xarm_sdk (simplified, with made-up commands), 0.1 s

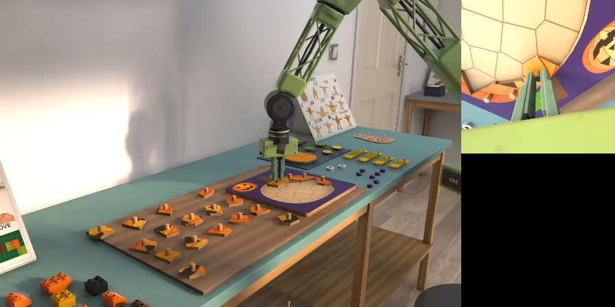R 755 -194 26, 0 1 -100, 100 -4 0, 10. Base. Camera 1290 1028 497, -29 -92 -28, -95 30 0
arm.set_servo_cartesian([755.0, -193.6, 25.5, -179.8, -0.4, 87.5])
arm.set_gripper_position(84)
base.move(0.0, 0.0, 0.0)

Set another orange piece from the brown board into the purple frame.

arm.set_servo_cartesian([754.5, -194.4, 24.5, -179.7, -0.4, 87.5])
arm.set_gripper_position(208)
base.move(0.0, -0.1, 0.0)
